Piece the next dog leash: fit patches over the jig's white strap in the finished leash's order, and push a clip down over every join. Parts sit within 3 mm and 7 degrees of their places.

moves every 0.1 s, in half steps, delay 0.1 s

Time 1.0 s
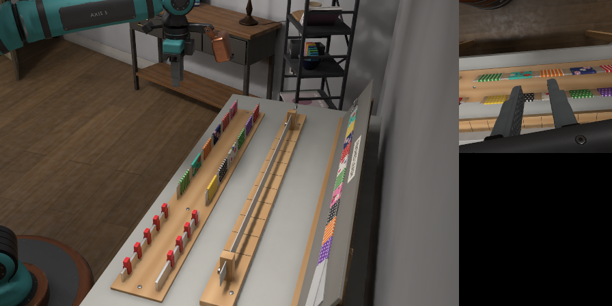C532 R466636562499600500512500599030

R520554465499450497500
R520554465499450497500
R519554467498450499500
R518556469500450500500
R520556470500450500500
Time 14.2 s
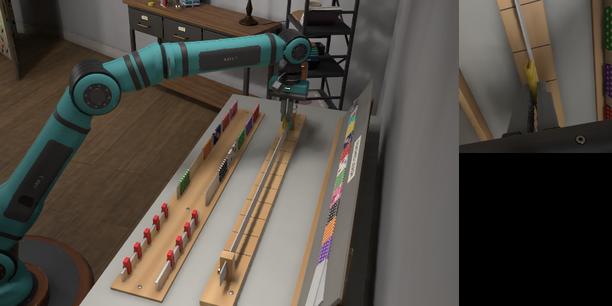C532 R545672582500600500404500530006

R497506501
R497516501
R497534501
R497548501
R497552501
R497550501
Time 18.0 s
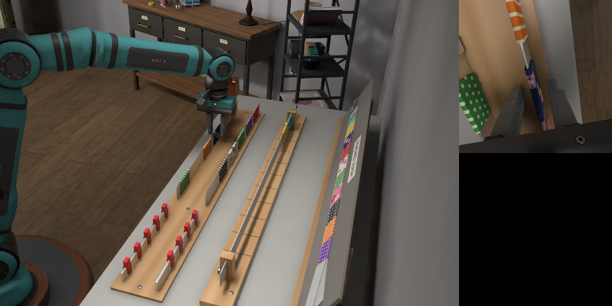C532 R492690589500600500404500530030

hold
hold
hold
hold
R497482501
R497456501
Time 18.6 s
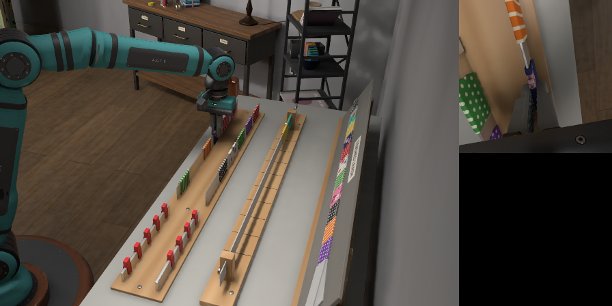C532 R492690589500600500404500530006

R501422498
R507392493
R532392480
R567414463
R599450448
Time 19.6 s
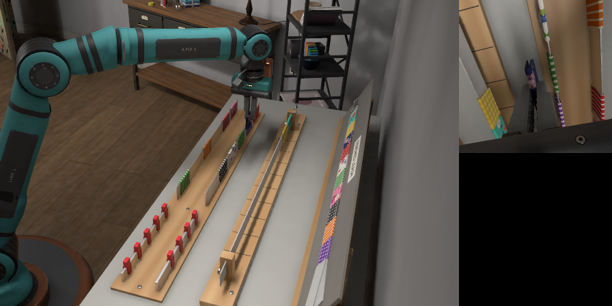C532 R519669576499600500404499530006

R608510441
R584520455
R553520470
R524514485
hold
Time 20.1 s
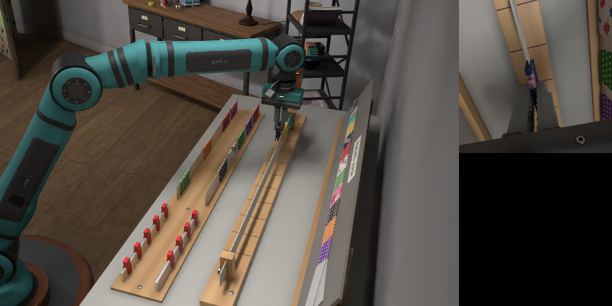C532 R539672567499600500404499530006

R499500497
hold
hold
hold
R497502501
R497512501
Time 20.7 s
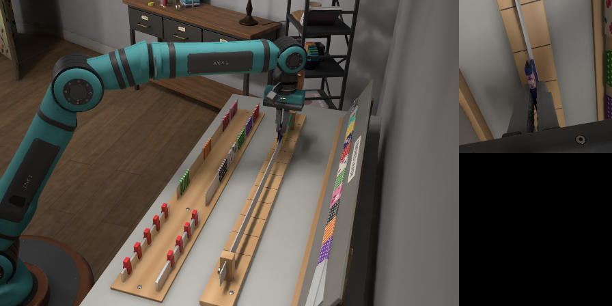C532 R540673566500600500404500530006

R497532501
R497548501
R497554501
R497550501
R497532501
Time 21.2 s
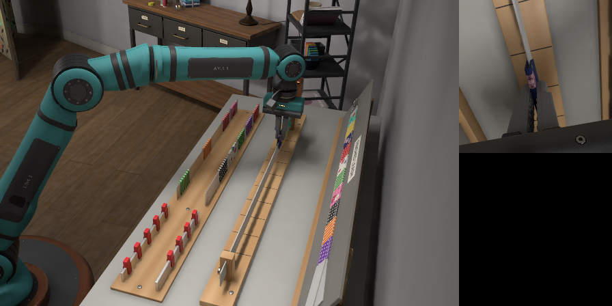C532 R540680566500600500404500530006

hold
hold
hold
R497498501500500500524
hold
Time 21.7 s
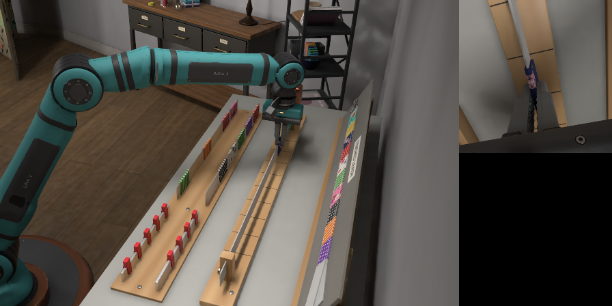C532 R540684566500600500404500530006

hold
hold
R497482501
R497456501
R493436522
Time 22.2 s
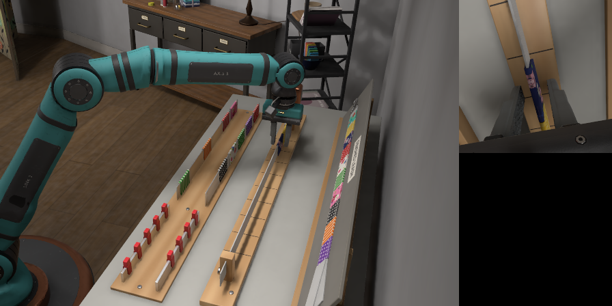C532 R540683566500600500404500530030

R485432559
R475448601
R469470628
R467484638
R467492641
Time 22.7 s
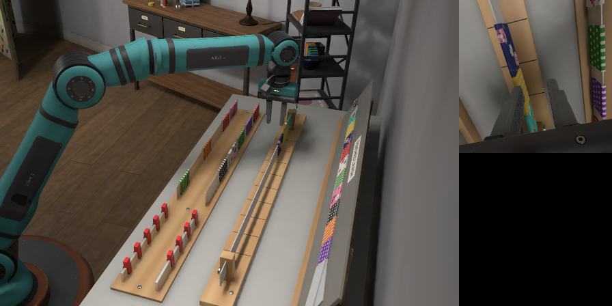C532 R536673582500600499404500530030

R466494643
R466496643
R465502642
R466510640
R469532623
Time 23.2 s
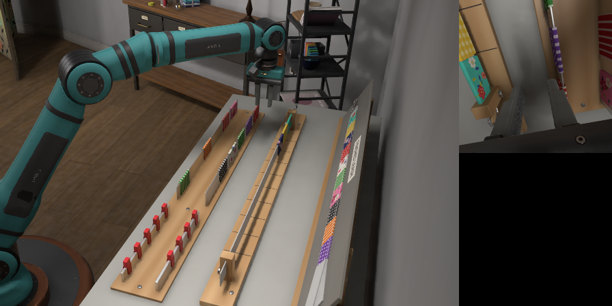C532 R529673612500600499404500530030

R478564593
R484584557
R490582527
R495558508
R497530501
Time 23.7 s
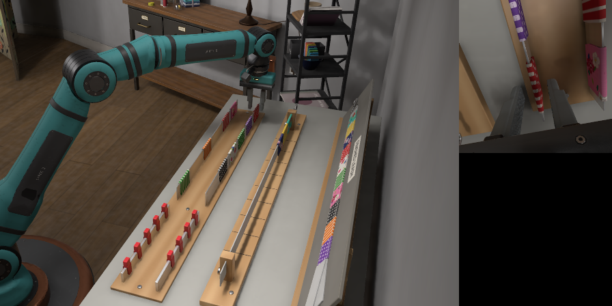C532 R525687627500600499404500530030

hold
hold
hold
R497496501501500498470
hold
hold
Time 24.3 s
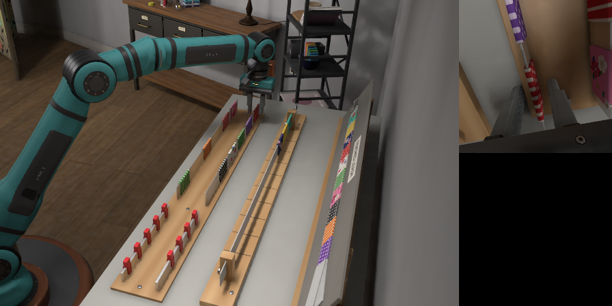C532 R525690627500600500404500530022

hold
R496492499
R497470501
R497440498
R498404492
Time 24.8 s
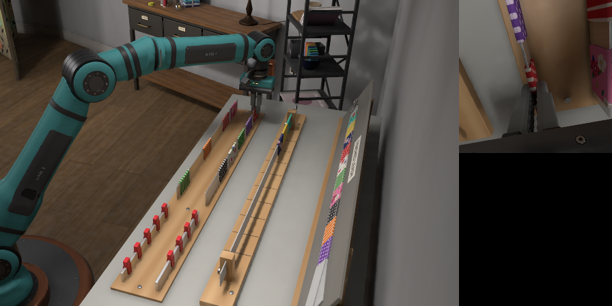C532 R525688627500600500404500530006

R499386476500500500500
R503400440
R508430400
R511464371
R511482359
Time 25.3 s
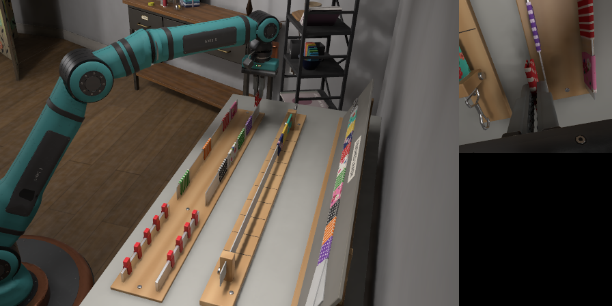C532 R526670617500600500404500529006

R512494357
R512496357
R513498356
R510498356
R510498356
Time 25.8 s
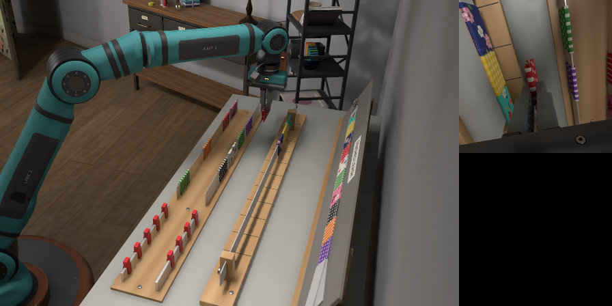C532 R530669587500600501404500529006

R510496356
R512498357
R512502365
R508512388
R504522417
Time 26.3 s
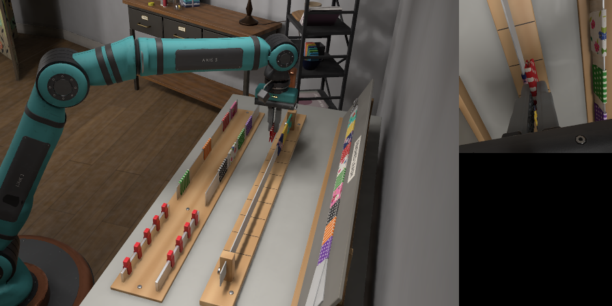C532 R534669558500600501404500530006

R502520453
R500510478
hold
hold
hold
R497504501
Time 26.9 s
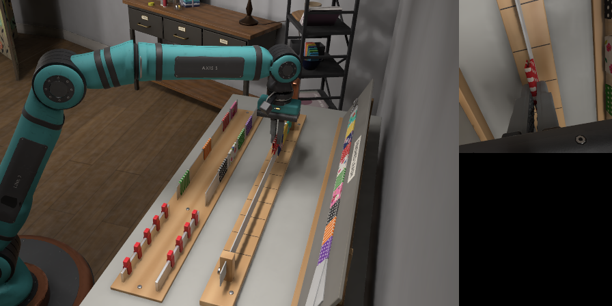C532 R535672550500600500404500530006

R497514501
R497534501
R497548501
R497554501
R497550501
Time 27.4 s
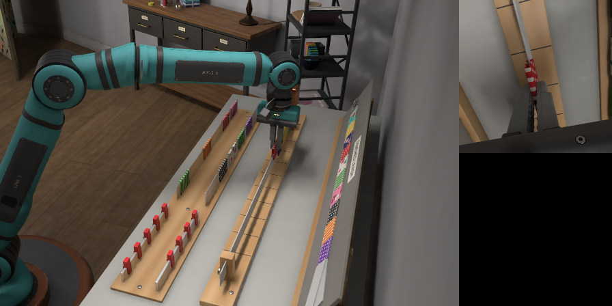C532 R535679550500600500404500530006

R497532501
hold
hold
hold
R497500501500500500524
hold
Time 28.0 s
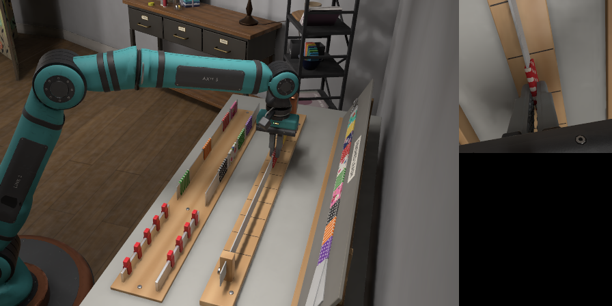C532 R535684550500600500404500530006

hold
hold
R498482499
R498460499
R481440507
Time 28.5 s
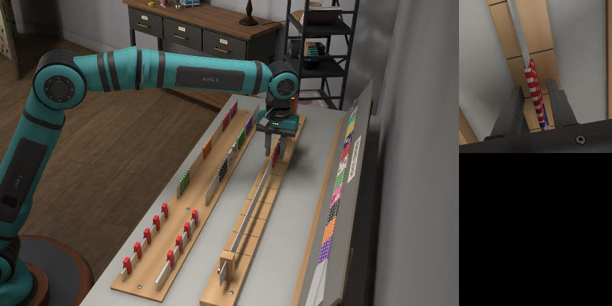C532 R535684550500600500404500529030

R450432518
R414444532
R392462541
R380486548
R377508549
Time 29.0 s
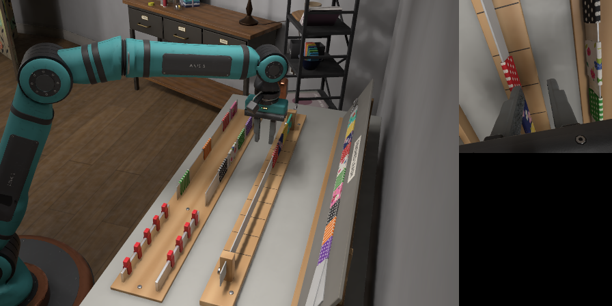C532 R524673554500600500404500529030

R394538541
R424568529
R459584516
R481578507
R493554500
